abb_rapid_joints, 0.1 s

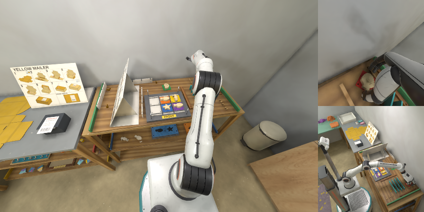R joints 22 50 56 -52 55 47, 800 -385 44, 3 -6 -100, 43 -90 7, 80, tips 21 16 177, 34 117 178, 9 117 178, -14 57 94, -30 55 84. Torso joints 389. Base. Camera 19 142 652, 63 -10 -77, -16 -99 0
MoveAbsJ [21.6,50.4,56.0,-51.6,55.3,47.4], vmax, fine, tool0;
g_MoveTo 80.0;
Set_thumb [21.4,16.0,176.5];
Set_index [33.8,117.2,178.1];
Set_middle [9.2,117.3,178.3];
Set_ring [-14.3,57.1,93.7];
Set_little [-30.3,55.3,84.4];
Set_torso [389.3];
Set_base [0.0,0.0,0.0];

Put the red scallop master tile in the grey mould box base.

MoveAbsJ [21.6,50.4,56.3,-51.7,55.0,47.8], vmax, fine, tool0;
g_MoveTo 80.3;
Set_thumb [21.5,15.8,176.5];
Set_index [33.8,117.3,178.1];
Set_middle [9.2,117.4,178.3];
Set_ring [-14.4,57.7,93.2];
Set_little [-29.9,55.2,84.4];
Set_base [0.0,-0.1,0.0];
